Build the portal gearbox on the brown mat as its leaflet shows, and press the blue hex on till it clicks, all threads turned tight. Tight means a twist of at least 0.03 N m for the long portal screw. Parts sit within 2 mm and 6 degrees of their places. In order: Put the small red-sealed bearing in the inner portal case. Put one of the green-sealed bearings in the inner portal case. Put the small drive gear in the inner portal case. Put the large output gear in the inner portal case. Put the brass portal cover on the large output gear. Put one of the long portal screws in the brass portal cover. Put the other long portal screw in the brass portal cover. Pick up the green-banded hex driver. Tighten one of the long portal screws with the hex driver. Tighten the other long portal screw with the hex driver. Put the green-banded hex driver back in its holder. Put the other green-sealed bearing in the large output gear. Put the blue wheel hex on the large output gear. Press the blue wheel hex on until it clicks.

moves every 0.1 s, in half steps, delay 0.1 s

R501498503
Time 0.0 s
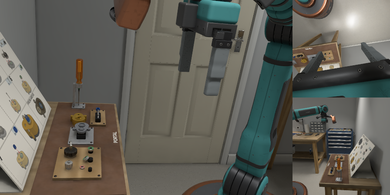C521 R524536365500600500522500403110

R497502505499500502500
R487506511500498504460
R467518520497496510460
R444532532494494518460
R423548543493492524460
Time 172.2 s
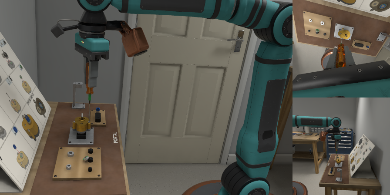C521 R468567432500600500437500578019

R503498502500364500500
R504498500500362500500
R504498500499362502500
R503498499499362502500
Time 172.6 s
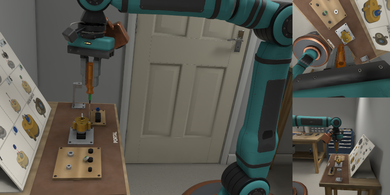C521 R468567432501600500401501512019

R502498501499362502500
R502496501500362500500
R503498502500362500500
R503498502500362500500
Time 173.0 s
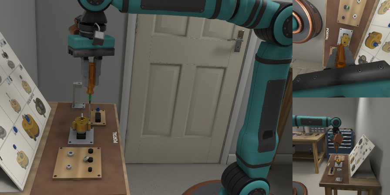C521 R468567432500600500423500437019

R503498502499364502500
R502496501499364502500
R502496501499362502500
R502498501500362500500
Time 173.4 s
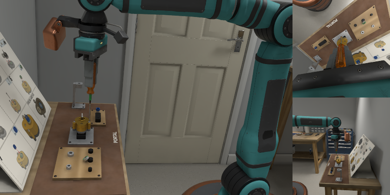C521 R468567433500600500491500400019

R502498501500362500500
R502498501498362499500
R502498501498362499500
R501496503500362500500
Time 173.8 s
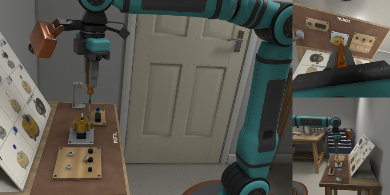C521 R468567433500600501565501424019

R502498501500362500500
R502496501500362500500
R502498501501362498500
R502498501501362498500
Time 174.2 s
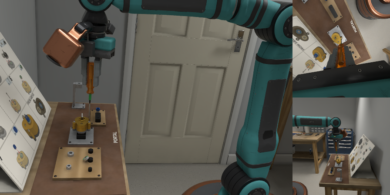C521 R468567433499600500600501494019

R500500500501362498500
R500500500500370500500
R500500500500408500500
R502498501500450500500
